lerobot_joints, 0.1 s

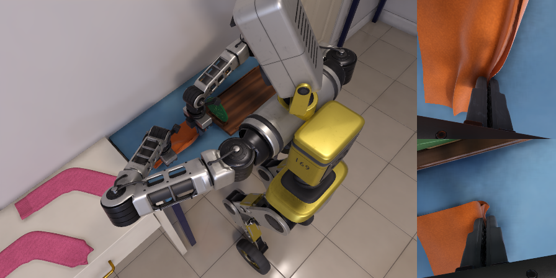R joints 84 -6 -103 85 -95 77 3, 354 107 808, 0 0 -100, -100 2 0, 3. L joints 92 71 -118 125 65 -63 -31, 364 285 796, 19 -1 -98, -98 3 -19, 2. Torso joints 361. Base. Camera -206 489 1796, 43 -32 -84, -69 -72 -8
{"right_j1.pos": 84.3, "right_j2.pos": -5.6, "right_j3.pos": -102.9, "right_j4.pos": 85.0, "right_j5.pos": -94.7, "right_j6.pos": 77.4, "right_j7.pos": 3.1, "right_grip.pos": 2, "left_j1.pos": 92.3, "left_j2.pos": 71.4, "left_j3.pos": -118.0, "left_j4.pos": 125.4, "left_j5.pos": 65.1, "left_j6.pos": -62.7, "left_j7.pos": -31.0, "left_grip.pos": 2, "t1.pos": 361.2, "forward.pos": 0.0, "left.pos": 0.0, "turn_left.pos": 0.0}

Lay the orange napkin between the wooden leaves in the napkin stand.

{"right_j1.pos": 84.3, "right_j2.pos": -5.6, "right_j3.pos": -102.8, "right_j4.pos": 85.0, "right_j5.pos": -94.7, "right_j6.pos": 77.3, "right_j7.pos": 3.0, "right_grip.pos": 4, "left_j1.pos": 92.8, "left_j2.pos": 69.3, "left_j3.pos": -117.4, "left_j4.pos": 122.7, "left_j5.pos": 70.4, "left_j6.pos": -64.8, "left_j7.pos": -33.4, "left_grip.pos": 1, "t1.pos": 361.1, "forward.pos": 0.0, "left.pos": 0.0, "turn_left.pos": 0.0}
